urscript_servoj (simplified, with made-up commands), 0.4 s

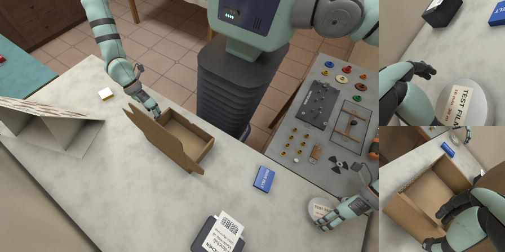R joints 102 52 -131 100 -11 21 79, 438 -140 107, 0 -1 -100, 8 100 -1, 33, tips 13 16 105, 17 62 105, 3 62 105. L joints 0 89 -37 86 147 -21 -60, 368 542 45, 5 -2 -100, -95 30 -5, 81, tips 13 24 95, 18 -102 96, 3 -104 96. Torso joints 306. Base. Camera 660 216 684, -39 -31 -87, -59 80 -2
right: servoj([1.7728, 0.9066, -2.2833, 1.7460, -0.1932, 0.3702, 1.3793])
right: rq_move(151)
right: set_thumb([0.013, 0.016, 0.105])
right: set_index([0.017, 0.062, 0.105])
right: set_middle([0.003, 0.062, 0.105])
left: servoj([0.0037, 1.5577, -0.6401, 1.5079, 2.5703, -0.3624, -1.0470])
left: rq_move(0)
left: set_thumb([0.013, 0.024, 0.095])
left: set_index([0.018, -0.102, 0.096])
left: set_middle([0.003, -0.104, 0.096])
set_torso([0.306])
set_base([0.000, 0.000, 0.0000])

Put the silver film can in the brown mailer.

right: servoj([1.7760, 0.9090, -2.2843, 1.7484, -0.1936, 0.3711, 1.3795])
right: set_thumb([0.013, 0.017, 0.105])
right: set_index([0.018, 0.062, 0.106])
left: servoj([0.0029, 1.4495, -0.6081, 1.4344, 2.4542, -0.3862, -1.0086])
left: set_thumb([0.013, 0.017, 0.099])
left: set_index([0.018, -0.097, 0.099])
left: set_middle([0.003, -0.101, 0.097])
set_torso([0.305])
set_base([0.000, 0.000, -0.0001])
